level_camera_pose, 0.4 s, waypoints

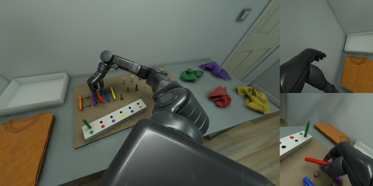R -232 476 393, 1 94 -35, -71 -23 -66, 0, tips 15 36 124, 17 58 125, 7 44 63, -10 41 57, -22 41 51. L -518 -3 37, 0 100 0, 87 0 -49, 96, tips 15 12 123, 21 -106 124, 4 -106 125, -13 -107 122, -28 -104 102. Base. Head -61 48. Camera 1369, 3 76 65, 100 -4 0
R442619348501594465429477434000t500500500i500500500m500500500r500500500l500500500 L371499259500600500587500451096t500500500i500500500m500500500r500500500l500500500 B500500500 E500500

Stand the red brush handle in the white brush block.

R444615341484595473449469420000t502518494i502482493r500501499 E501500
